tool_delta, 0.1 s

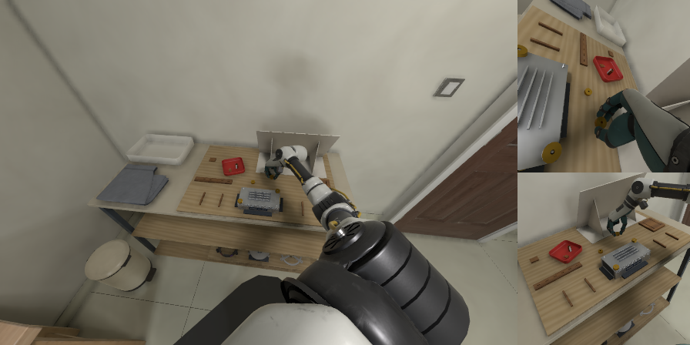R 69 672 630, 0 100 0, -80 0 60, 16, tips 15 31 124, 24 61 126, 5 62 125, -10 42 56, -22 41 51. Base. Head -39 45. Camera 760, 0 71 70, 100 0 0

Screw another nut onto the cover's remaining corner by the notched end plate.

R531471482500500456485t502521493i498488496m500490496r500502499l500500500 B500500500
